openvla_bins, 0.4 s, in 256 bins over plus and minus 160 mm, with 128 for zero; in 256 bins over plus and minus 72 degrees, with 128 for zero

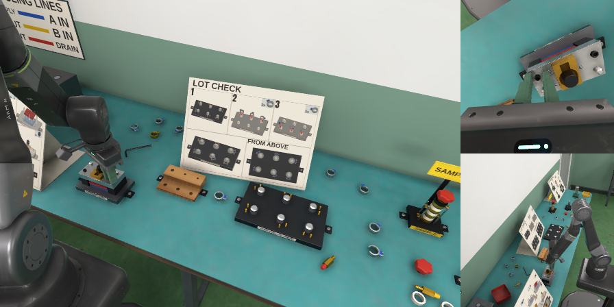R -345 68 838, -6 74 67, -76 -47 45, 17. Base. Camera 716, 5 -73 -68

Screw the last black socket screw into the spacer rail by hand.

128 128 128 129 116 118 0 128 128 128
